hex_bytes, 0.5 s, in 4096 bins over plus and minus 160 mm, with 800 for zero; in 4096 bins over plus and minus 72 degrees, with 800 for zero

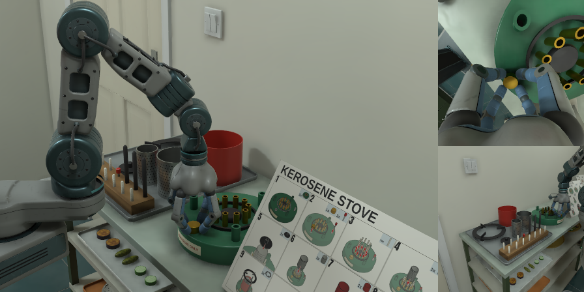R -48 675 1108, 0 100 0, 82 0 -57, 34, tips 0 -27 158, 27 0 157, 0 26 158, -26 0 158. Camera 752, 1 40 92, 100 -2 0

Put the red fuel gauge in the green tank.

800801798800800800BF38007F37FB7F580080D8008007FE7F9800802
